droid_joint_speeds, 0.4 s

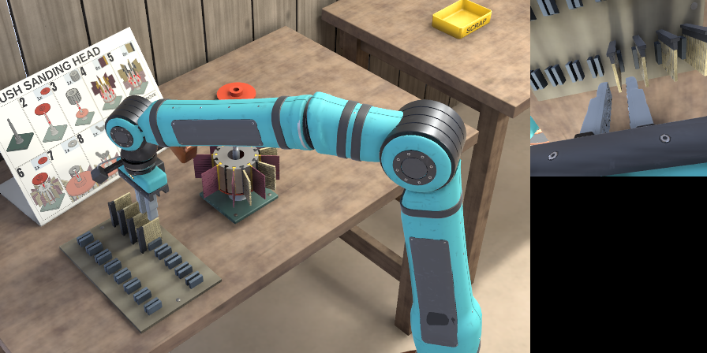R joints -32 5 99 0 76 117, 607 345 909, 0 -1 -100, 100 9 0, 18. Camera -522 830 2025, 62 -43 -65, -59 -81 -3

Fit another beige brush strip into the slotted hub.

[0.00, 0.00, 0.01, 0.00, -0.01, 0.00, 0.83]
